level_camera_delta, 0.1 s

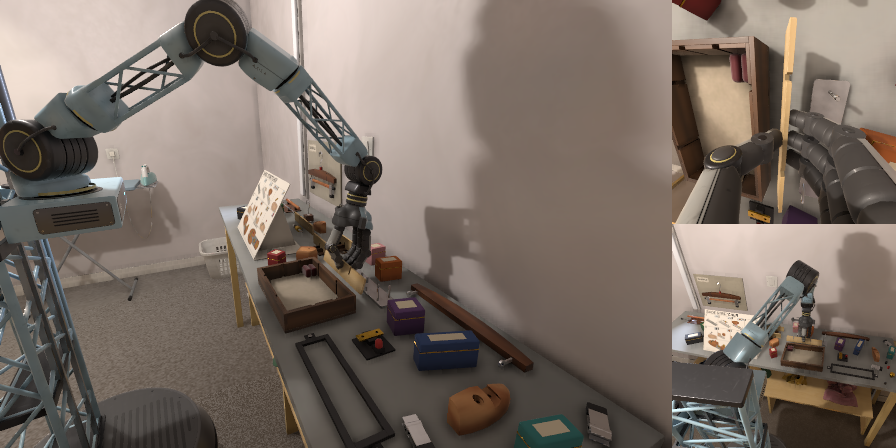R 17 392 871, -20 97 -10, 89 23 40, 0, tips 0 -12 174, 30 11 177, 0 11 177, -30 11 177. Camera 463, 0 30 95, 100 2 0

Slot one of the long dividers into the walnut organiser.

R495485496502500497499t500520490i500489496m500489496r500489496
